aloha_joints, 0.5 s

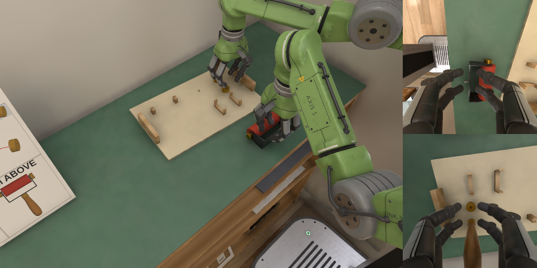R joints -23 23 52 16 36 -110 -20, 581 11 62, 0 0 -100, 20 98 0, 28, tips 18 -22 146, 18 22 146, -18 23 146, -18 -22 146. L joints -25 -35 61 87 59 -147 -97, 359 70 72, 1 0 -100, 100 -3 1, 23, tips 18 20 147, 18 -19 146, -18 -20 147, -18 20 147. Torso joints 806. Base. Camera 118 552 712, 44 -41 -80, -67 -74 1
[-0.437, -0.619, 1.062, 1.526, 1.027, -2.560, -1.699, 0.18, 0.018, 0.020, 0.147, 0.018, -0.019, 0.146, -0.018, -0.020, 0.147, -0.018, 0.020, 0.147, -0.395, 0.393, 0.914, 0.272, 0.622, -1.923, -0.357, 0.22, 0.018, -0.022, 0.146, 0.018, 0.022, 0.146, -0.018, 0.023, 0.146, -0.018, -0.022, 0.146, 0.806, 0.000, 0.000, 0.000]

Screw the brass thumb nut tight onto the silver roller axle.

[-0.437, -0.636, 1.097, 1.511, 1.034, -2.569, -1.692, 0.18, 0.018, 0.020, 0.147, 0.018, -0.020, 0.146, -0.018, -0.020, 0.146, -0.018, 0.020, 0.146, -0.401, 0.424, 0.808, 0.280, 0.578, -1.830, -0.370, 0.12, 0.018, -0.018, 0.147, 0.018, 0.017, 0.146, -0.018, 0.019, 0.146, -0.018, -0.018, 0.146, 0.801, 0.000, 0.000, 0.000]
